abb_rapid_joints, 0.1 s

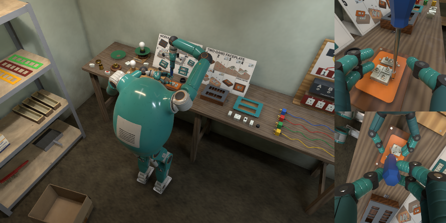R joints 124 33 -82 84 111 -87 49, 453 56 1046, -1 3 -100, 88 48 1, 12, tips 0 -15 145, 12 17 146, -12 12 146. L joints 26 39 -12 120 80 -52 53, 456 72 914, 38 -87 -33, -92 -39 -1, 50, tips 0 34 145, 12 -33 147, -12 -33 147. Torso joints 450. Base. Camera -874 -666 2171, 59 34 -73, 50 -87 0
T_ROB_R: MoveAbsJ [124.0,32.5,-81.6,83.9,111.1,-86.9,48.5], vmax, fine, tool0;
T_ROB_R: g_MoveTo 12.2;
T_ROB_R: Set_thumb [0.0,-15.1,144.7];
T_ROB_R: Set_index [11.5,16.6,146.2];
T_ROB_R: Set_middle [-11.5,11.8,145.9];
T_ROB_L: MoveAbsJ [25.5,38.6,-11.8,119.7,80.3,-51.7,53.4], vmax, fine, tool0;
T_ROB_L: g_MoveTo 49.6;
T_ROB_L: Set_thumb [0.0,33.9,145.4];
T_ROB_L: Set_index [11.5,-33.0,146.5];
T_ROB_L: Set_middle [-11.5,-32.6,146.5];
Set_torso [449.6];
Set_base [0.0,0.0,0.0];

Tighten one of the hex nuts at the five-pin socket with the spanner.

T_ROB_R: MoveAbsJ [121.8,31.7,-78.5,82.7,108.8,-89.7,21.2], vmax, fine, tool0;
T_ROB_R: g_MoveTo 0.0;
T_ROB_R: Set_thumb [0.0,1.9,136.7];
T_ROB_R: Set_index [11.5,0.0,139.4];
T_ROB_R: Set_middle [-11.5,0.8,141.1];
T_ROB_L: MoveAbsJ [25.5,38.6,-11.9,119.6,80.3,-51.7,53.3], vmax, fine, tool0;
T_ROB_L: g_MoveTo 50.5;
T_ROB_L: Set_thumb [0.0,34.5,145.3];
T_ROB_L: Set_index [11.5,-33.4,146.4];
T_ROB_L: Set_middle [-11.5,-33.0,146.5];
Set_base [-0.1,-0.2,0.0];
